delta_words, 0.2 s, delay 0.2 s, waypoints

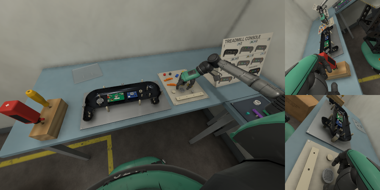R 274 489 446, -1 100 0, -100 -1 0, 33, tips 14 14 125, 15 80 125, 6 44 74, -10 40 66, -22 39 60. L -522 293 96, 0 100 -1, -87 0 -49, 16, tips 17 -25 107, 17 -68 108, 6 -43 74, -10 -41 66, -21 -39 59. Base. Head -15 47. Camera 515, 2 79 62, 100 -2 0

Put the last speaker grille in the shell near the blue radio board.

R right 1 down 10 tipaway 0 close 1t500500500i500500501m500500499r500502498l500500500 L right 0 tipaway 0 open 1t500500500i500500501m500500500r500500500l500500500 B500500500 E502500
